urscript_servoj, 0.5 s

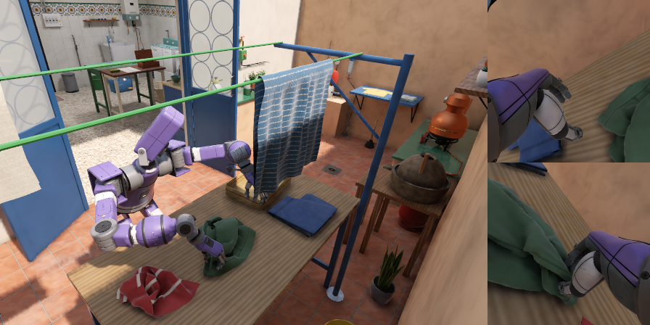R joints 124 33 -83 87 73 -61 24, 643 -51 48, 0 0 -100, 84 55 0, 32, tips 15 23 124, 21 70 125, 4 70 125, -12 71 122. L joints 138 52 -76 96 71 -88 48, 613 242 192, 0 0 -100, -99 -11 0, 60, tips 15 -9 124, 21 -84 125, 4 -84 125, -13 -85 122. Torso joints 261. Base. Camera 1250 -602 995, -56 66 -50, 75 66 4
servoj([2.1559, 0.5702, -1.4473, 1.5251, 1.2681, -1.0681, 0.4270]) # right
rq_move(169) # right
set_thumb([0.015, 0.023, 0.124]) # right
set_index([0.021, 0.070, 0.125]) # right
set_middle([0.004, 0.070, 0.125]) # right
set_ring([-0.012, 0.071, 0.122]) # right
servoj([2.4032, 0.9018, -1.3315, 1.6707, 1.2412, -1.5295, 0.8438]) # left
rq_move(96) # left
set_thumb([0.015, -0.009, 0.124]) # left
set_index([0.021, -0.084, 0.125]) # left
set_middle([0.004, -0.084, 0.125]) # left
set_ring([-0.013, -0.085, 0.122]) # left
set_torso([0.261])
set_base([0.000, 0.000, 0.0000])

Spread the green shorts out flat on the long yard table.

rq_move(255) # right
set_thumb([0.019, 0.065, 0.107]) # right
set_index([0.020, 0.045, 0.117]) # right
set_middle([0.004, 0.055, 0.121]) # right
set_ring([-0.012, 0.061, 0.122]) # right
set_index([0.021, -0.083, 0.125]) # left
